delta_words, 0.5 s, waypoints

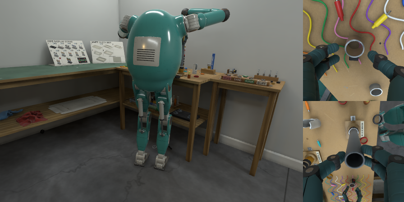R 276 9 1626, 0 100 -1, -65 0 -76, 24, tips 0 -21 145, 12 20 146, -12 21 146. L 3 224 1893, -1 100 1, 91 0 40, 50, tips 0 34 146, 12 -33 147, -12 -33 147. Base. Camera 1074, 1 32 95, 100 -3 0

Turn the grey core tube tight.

R right 1 down 1 near 1 cw 61 tipright 1 close 15t500510496i500492498m500491497 L right 0 open 1t500500500i500500500m500500500
